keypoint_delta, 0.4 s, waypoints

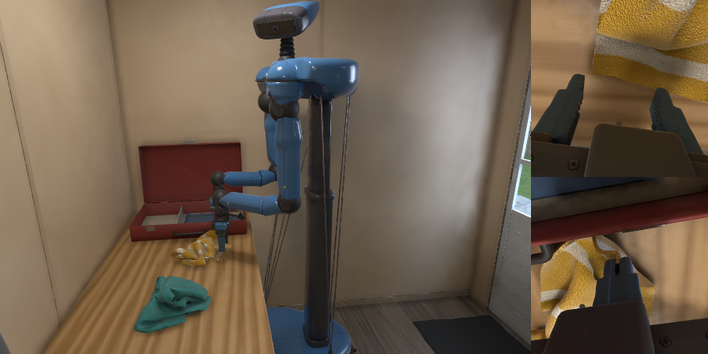R -240 687 1626, 0 100 0, 99 0 13, 3. L -204 722 1437, 0 100 0, 4 0 100, 68. Base. Camera 785, -1 27 96, 100 2 0

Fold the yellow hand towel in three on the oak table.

R500502500505501499496501498 L503501505487499499514499500
